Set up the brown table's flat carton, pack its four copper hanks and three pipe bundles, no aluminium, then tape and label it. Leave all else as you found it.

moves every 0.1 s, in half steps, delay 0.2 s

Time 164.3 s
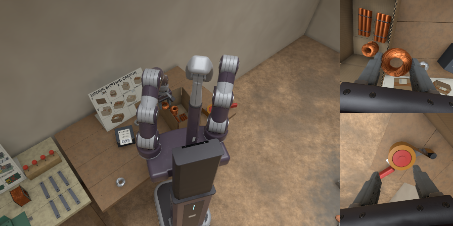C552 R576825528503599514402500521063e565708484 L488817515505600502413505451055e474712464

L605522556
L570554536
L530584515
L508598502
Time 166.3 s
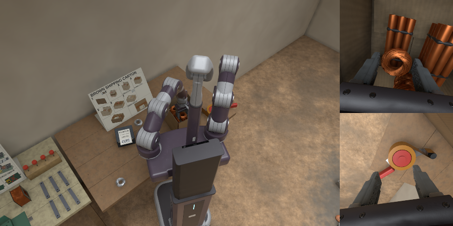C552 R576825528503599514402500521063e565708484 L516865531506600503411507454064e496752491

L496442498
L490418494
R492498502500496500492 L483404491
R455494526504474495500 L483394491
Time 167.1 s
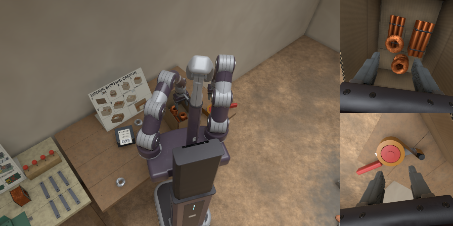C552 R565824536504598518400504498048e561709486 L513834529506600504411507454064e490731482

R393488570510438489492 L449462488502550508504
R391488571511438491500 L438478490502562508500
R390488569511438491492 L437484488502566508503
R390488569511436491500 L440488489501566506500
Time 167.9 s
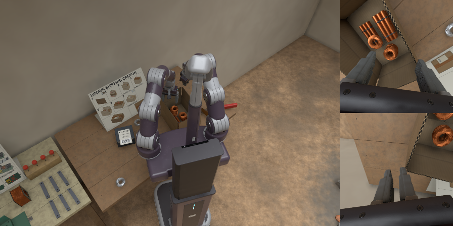C552 R519821567497595531443524422016e540718498 L492819525502600504403500526079e479718472

R390498569511438491492 L447498489499564503504
R389496568511438491500 L447496489500564500500
R398496563511440491500 L447496489500564496504
R436496538509462495500 L450496490500564493500
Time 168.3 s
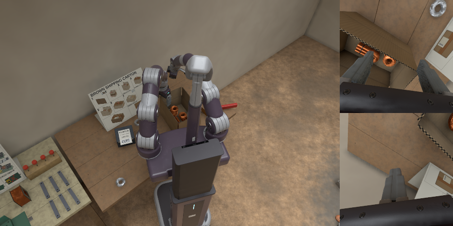C552 R496821582489593534485533407000e530729506 L481819523501600503426499568087e474716470

R478498513 L452496489503562489503
L455494487505562485500
L459494489505558485500
R501498497 L474496495505536492500
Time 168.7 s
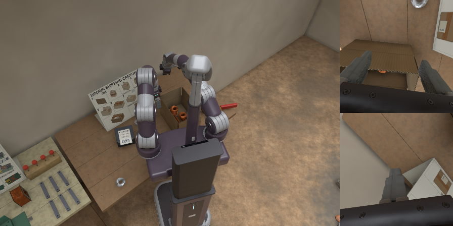C552 R485821589485592535507536407000e524739511 L471818522508600502460501592094e467715469

L492500498503512498500
L499500498500502500500
hold
hold
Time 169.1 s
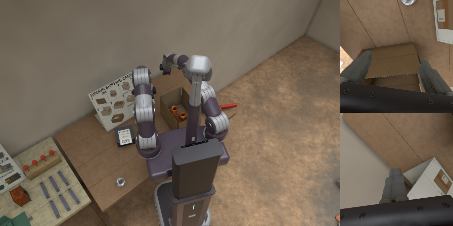C552 R485821588484592536507537407000e524739511 L465818521516599503487499599094e462715468

hold
hold
B499498502
B495490507
B490479515
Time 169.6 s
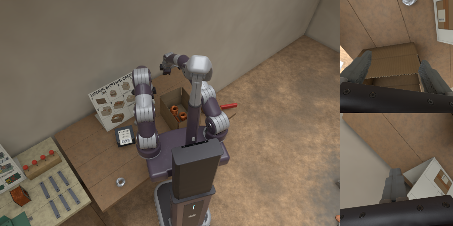C552 R485821588484592536507537407000e524739511 L465818521516599502487500599094e462715469

B486468523
B482459530
B478451535
B475445540
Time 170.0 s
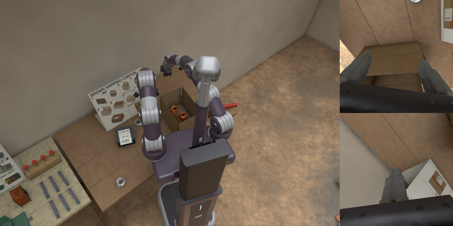C552 R486821586483592535511537408000e529738509 L469818517516599503483500598094e469715465

L502498499 B474442543
R502498499 B474440544
B474440543
B475442542
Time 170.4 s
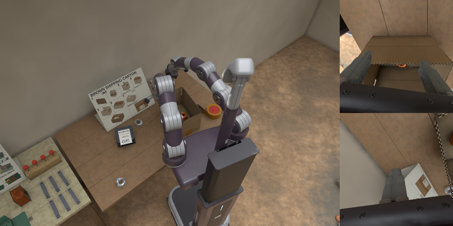C552 R494820577479592532523537410000e544739507 L486818506515599505470500595094e489715456

B477448539
B480455533
B484464526
B488474519
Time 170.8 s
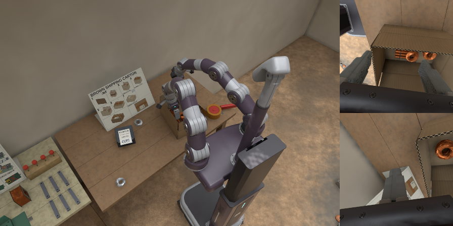C552 R501820571475592530532537413000e559739507 L501817500514599506460500592094e511715449

B493485511
hold
hold
hold
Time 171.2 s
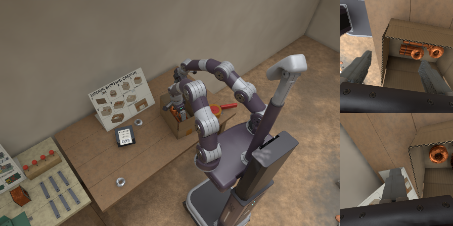C552 R505821568473592528537537415000e567739507 L509818497514599507454500589094e523715447

hold
hold
hold
hold
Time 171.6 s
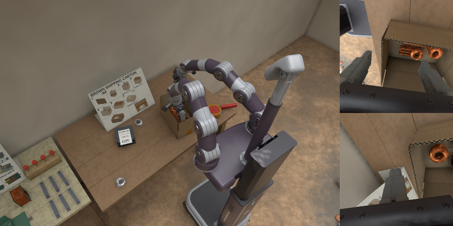C552 R504821568473592528538537415000e567739507 L508818497514599507454500589094e523715447

hold
R502510499500496500500 L510514506
R505526501500490500500 L520532511500502500500
R507552500 L519556512
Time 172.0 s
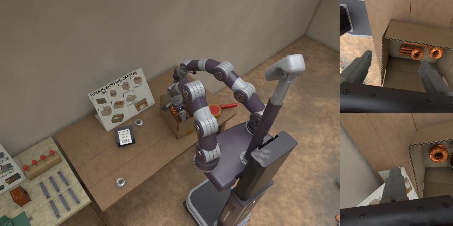C552 R505821568473592528538537415000e567739507 L508818497514599507454500589094e523715447

R507570496 L509572511
R509566483 L493560520
R517552469497498499500 L481536534
R526532457494498497500 L475520545
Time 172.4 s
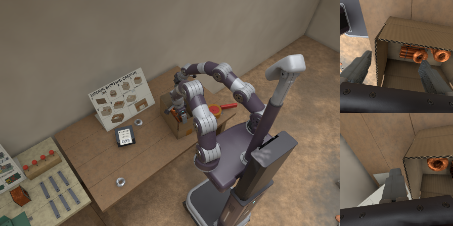C552 R506833567472592527541537417000e566743509 L511831500514599506455501589094e522721454

R531530447489498493500 L472516551
R529544451486498492500 L470524555
R523558461483498491500 L470530555
R514572473482498490500 L475538547
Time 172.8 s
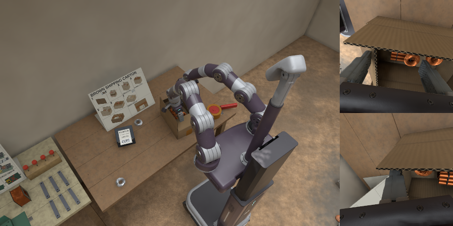C552 R511839558474594522543532416000e566742508 L506836509515599506455502589094e518729461

R509566483483498491500 L479546540
R505542492 L487552529
R502516499497500499500 L491554519
R502502499 L496534509
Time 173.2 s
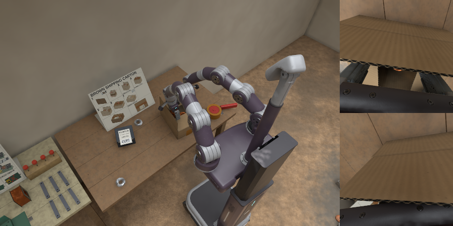C552 R513851553480597511546519413000e564749510 L500844519515599506455502589094e514740468

L499512503
hold
hold
R499450494
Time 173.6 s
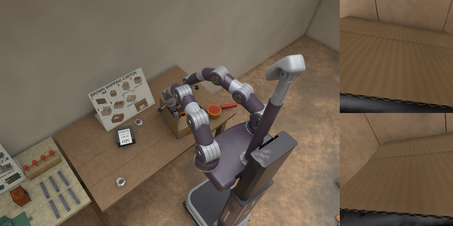C552 R514853553480597511546519413000e564750510 L499850520514599506455501589094e512746471

R498400489
R498380485
R504390486
R531416505499508503500
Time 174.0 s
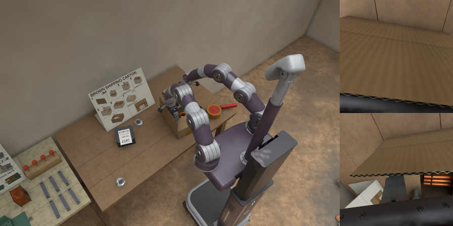C552 R513840552480597511546520413000e566743508 L499850521514599507455500589094e512746471

R560448523499518505500
R578480533497522506500
R577500536498522508500
R548534523500516504500
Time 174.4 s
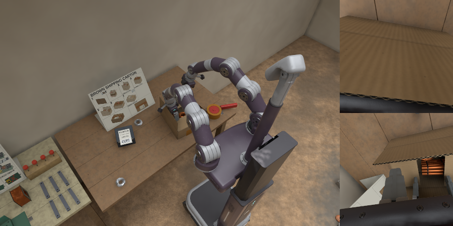C552 R521825554478597513538521410000e573730505 L499850521514599507455500589094e512746471

R512560505501506502500
R477556485496500505500
R459538473490500511500
R448526468483500519500
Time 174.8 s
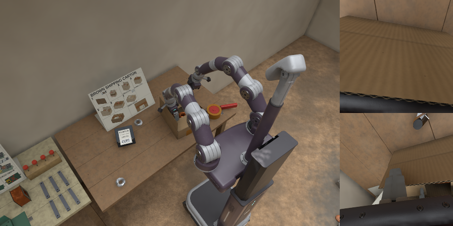C552 R529831558476596514529521407000e577730508 L499850521514599507455500589094e512746471

R446524467480498526500
R449532469486498520500
R453542472 L501492497
R462554476 L501450497
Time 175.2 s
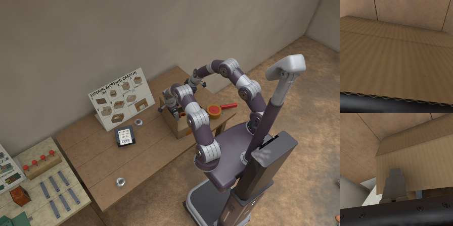C552 R520838553464593505527515405000e574737511 L499850521514599507455500589094e512746471

R472556480 L498408497500498500500
R486538488 L499410498500486500500
L501434497502472499500
L498456497502452499500
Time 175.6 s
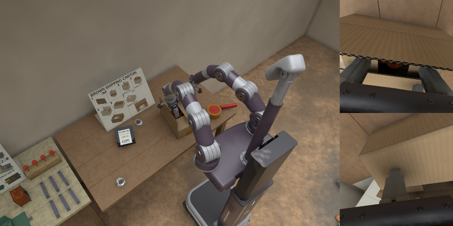C552 R512849549461592503526514405000e569745511 L499838521513599508453500588094e514740469

L497464495502436499500
L497466495502428499500
L496468493502426499500
L496472493502426499500
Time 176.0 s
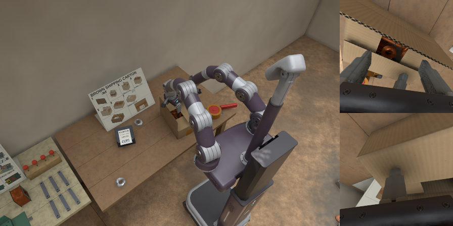C552 R512849548461592503527514405000e568746511 L499829520510599514423499564094e516731463

L495476491502428499500
L495480491502428499500
L495486491502428499500
L497496490502428499500
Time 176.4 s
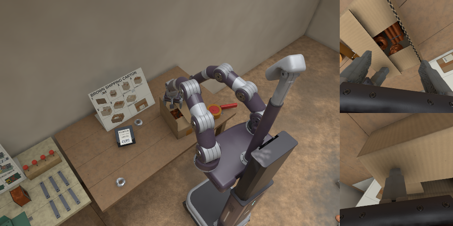C552 R512849548461592503527514405000e568746511 L498823519502598519401499515094e519725459

L499506491502434499500
L501524490503466501500
L506538487504500500484
L520540474503514501500
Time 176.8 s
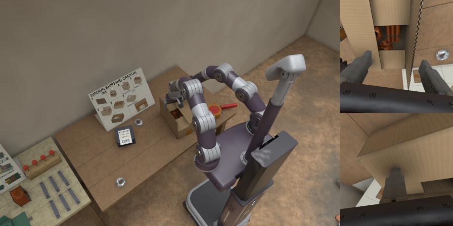C552 R512849548461592503527514405000e568746511 L498824518493598519406500467094e521723457

L536536467503512501497
L552534481
L556532504
L556542516
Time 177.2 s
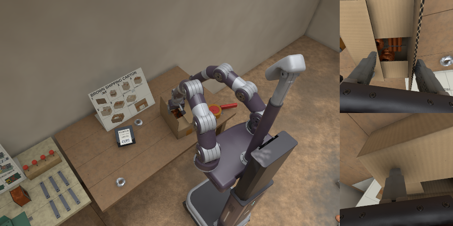C552 R512849548461592503527514405000e568746511 L502831514494597522404500473076e522724458

L548556518
L535566512
L523564507
L513544502
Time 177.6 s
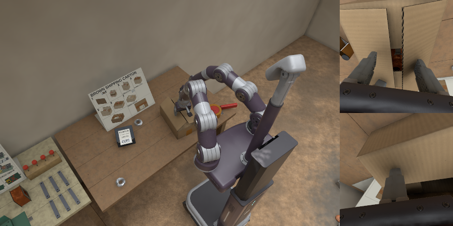C552 R512849548461592503527514405000e568746511 L513841517493597522404499473075e527729463

hold
R498500497
hold
hold
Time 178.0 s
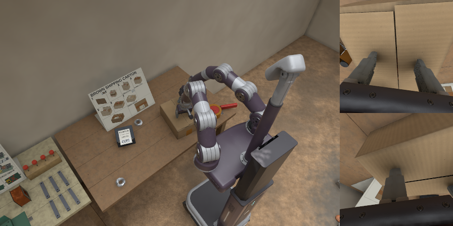C552 R511850548461592502527514405000e568746511 L515848518493597522404499473075e528735468

L502510496
hold
L502512496
hold
hold
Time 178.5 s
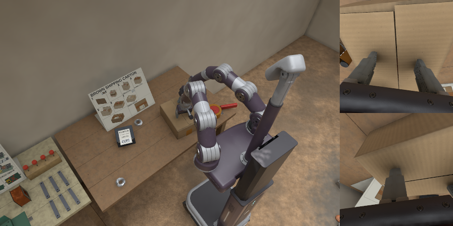C552 R511850548461592502527514405000e568746511 L515848518494597522404500474075e528735468

hold
R528468512 L502510496
R554444524498504501510 L502512496
R561460520490526499508
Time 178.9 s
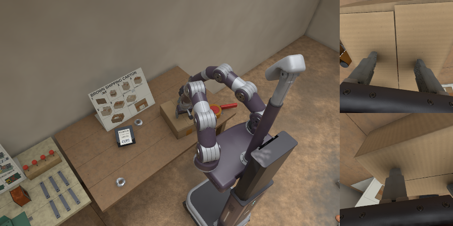C552 R511850548461592502527514405000e568747511 L515848518494597522404500474075e528735468

R556492509481548495510
R555506503477560493500 L502514496
R554508501479564492507
R554508501479564492500
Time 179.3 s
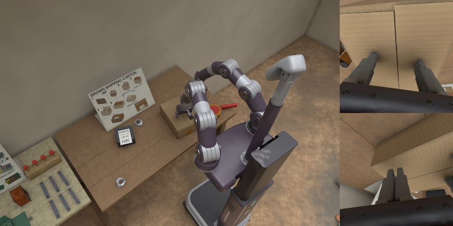C552 R523843551462593503509507401009e575739512 L515848518494597523404500474075e527735468

R554506501480564493505
R556506500480564493500
R556508500482562492505
R554508501483564494500
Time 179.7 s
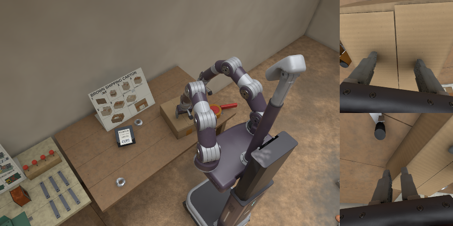C552 R534845552469595505462492408021e578736513 L515849518494597522404500474075e528735468

R554508501483564494505
R553508499483564494500
R553508499484564493505
R553506499487566494500
